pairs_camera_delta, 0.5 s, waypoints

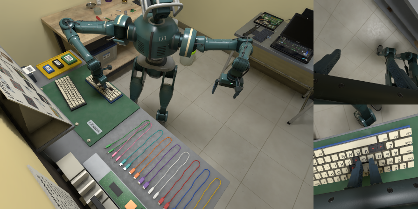R -359 -127 1265, 5 49 87, 73 58 -37, 15. L 374 -61 1031, -8 60 80, -97 -23 8, 110. Base. Camera 1825, 8 -60 -80

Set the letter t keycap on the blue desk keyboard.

R: position x=-2 y=+8 z=+8 rotation rx=-0.1 ry=-0.7 rz=-0.1 grip=-4 | L: position x=+0 y=+0 z=+0
